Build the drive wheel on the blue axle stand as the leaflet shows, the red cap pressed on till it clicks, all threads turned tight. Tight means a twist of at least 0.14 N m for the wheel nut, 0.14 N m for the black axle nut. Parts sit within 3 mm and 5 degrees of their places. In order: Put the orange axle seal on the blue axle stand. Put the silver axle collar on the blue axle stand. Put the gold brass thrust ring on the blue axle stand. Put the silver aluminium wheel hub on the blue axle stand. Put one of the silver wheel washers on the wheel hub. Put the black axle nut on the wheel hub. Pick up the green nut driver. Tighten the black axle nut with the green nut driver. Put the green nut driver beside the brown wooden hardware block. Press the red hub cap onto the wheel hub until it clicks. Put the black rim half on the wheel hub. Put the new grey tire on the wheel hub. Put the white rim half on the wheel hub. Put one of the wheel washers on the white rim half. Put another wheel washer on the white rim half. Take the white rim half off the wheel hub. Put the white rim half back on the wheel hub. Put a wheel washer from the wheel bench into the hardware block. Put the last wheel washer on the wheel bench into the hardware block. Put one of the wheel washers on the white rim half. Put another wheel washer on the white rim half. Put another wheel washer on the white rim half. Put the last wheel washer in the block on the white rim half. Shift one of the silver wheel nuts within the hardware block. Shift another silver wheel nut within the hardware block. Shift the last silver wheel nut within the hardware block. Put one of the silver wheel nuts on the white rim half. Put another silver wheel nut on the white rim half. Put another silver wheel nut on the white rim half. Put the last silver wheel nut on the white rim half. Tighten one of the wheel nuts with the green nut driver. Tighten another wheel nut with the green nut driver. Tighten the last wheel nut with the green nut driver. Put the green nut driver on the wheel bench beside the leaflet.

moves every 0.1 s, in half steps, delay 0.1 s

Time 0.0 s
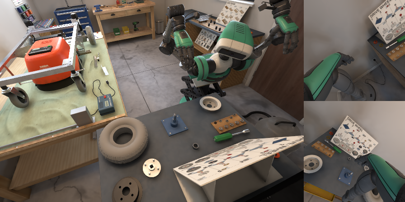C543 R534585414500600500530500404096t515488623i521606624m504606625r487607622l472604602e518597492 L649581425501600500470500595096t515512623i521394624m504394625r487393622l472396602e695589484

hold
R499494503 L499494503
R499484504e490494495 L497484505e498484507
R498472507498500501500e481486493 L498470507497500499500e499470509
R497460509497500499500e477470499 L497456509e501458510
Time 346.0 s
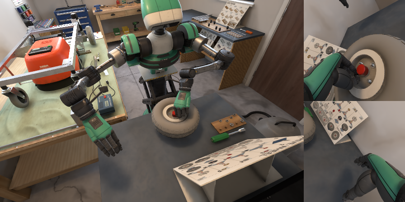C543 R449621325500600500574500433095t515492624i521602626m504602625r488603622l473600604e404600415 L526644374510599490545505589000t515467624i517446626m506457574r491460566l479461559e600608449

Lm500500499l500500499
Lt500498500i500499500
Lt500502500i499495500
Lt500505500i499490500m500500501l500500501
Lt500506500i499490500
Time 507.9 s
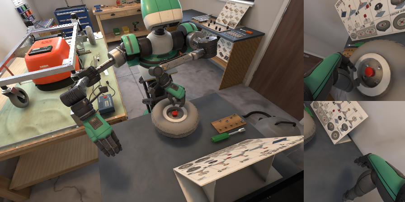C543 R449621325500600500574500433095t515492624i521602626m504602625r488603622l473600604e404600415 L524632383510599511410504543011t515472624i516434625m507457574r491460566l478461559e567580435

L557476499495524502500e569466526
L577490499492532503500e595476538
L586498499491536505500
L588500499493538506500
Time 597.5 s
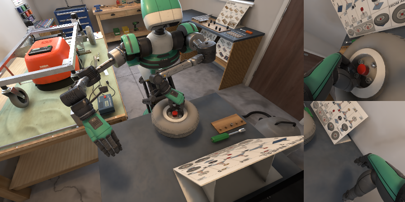C543 R449621325500600500574500433095t515492624i521602626m504602625r488603622l473600604e404600415 L524644383510599511409504541009t515471624i515438626m507457570r490459561l478460555e566586434

Lm499500502r500500502l500500502
Lm499500502r500500502
Lm500500502r500500502l501500502
L500494500m500500502r500500502
L500488500
L499478502m500499501r500501501l500501501
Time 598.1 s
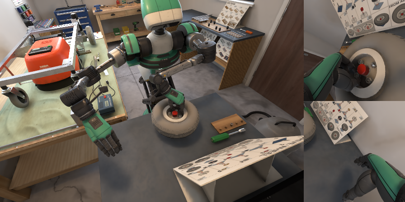C543 R449621325500600500574500433095t515492624i521602626m504602625r488603622l473600604e404600415 L524643383510599511409504541008t515470624i515437626m506457573r490459565l478460559e566586434

L501470503
L502466501
L500468500
L500476500
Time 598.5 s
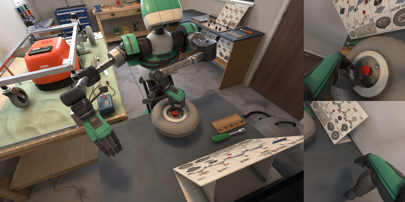C543 R449621325500600500574500433095t515492624i521602626m504602625r488603622l473600604e404600415 L524638383510599511409504541009t515470624i515437626m506456574r490460566l478461560e567583434

hold
hold
hold
L504478500497502501500t500501500i500499500e508476506
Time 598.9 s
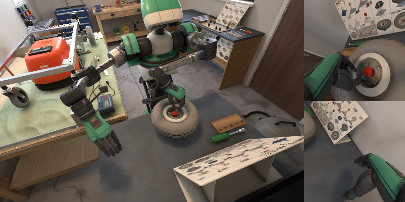C543 R449621325500600500574500433095t515492624i521602626m504602625r488603622l473600604e404600415 L524635383510599511409504541009t515470624i515437626m506456574r490460566l478461560e567582434

L513458499497506501500e516462509
L534458497496516500500e542458519
L554474496495526502500e566468525
L571488492493532506500e589478535
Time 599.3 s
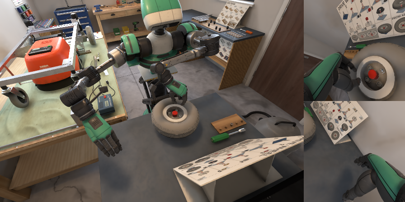C543 R449621325500600500574500433095t515492624i521602626m504602625r488603622l473600604e404600415 L527629383510599509411505545010t515471624i516436626m506456574r490460566l478461560e571576436

L578498493493536506500e597488543
L580500492491536505500
L582500493491536505500
L582502493493538506500
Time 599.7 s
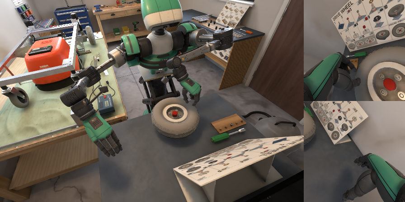C543 R449621325500600500574500433095t515492624i521602626m504602625r488603622l473600604e404600415 L542628380507600502425504566010t515471624i516436626m506456574r490460566l478461560e590573443

L582504493493538506500
L580506492492538508500e578518572
L578510493494536508500e570518575
L576518492494536508500e560522572
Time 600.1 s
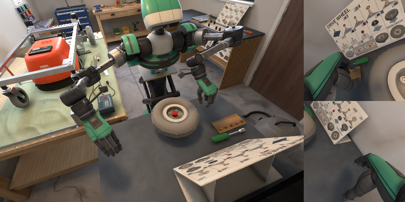C543 R449621325500600500574500433095t515492624i521602626m504602625r488603622l473600604e404600415 L558629378502600496445504583010t515471624i516436626m506456574r490460566l478461560e608576456

L574524491494538508500
L573534493496538509500
L571536492496538509500
L569542491496536509500
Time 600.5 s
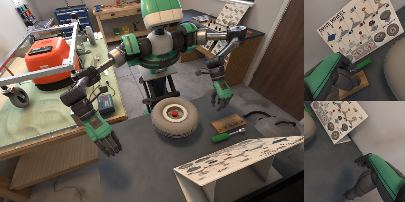C543 R449621325500600500574500433095t515492624i521602626m504602625r488603622l473600604e404600415 L573634375494600494469504595010t515471624i516436626m506456574r490460566l478461560e620582470

L567544492498536510500
L567546492499538508500
L567546492499538508500
L565546492499536508500
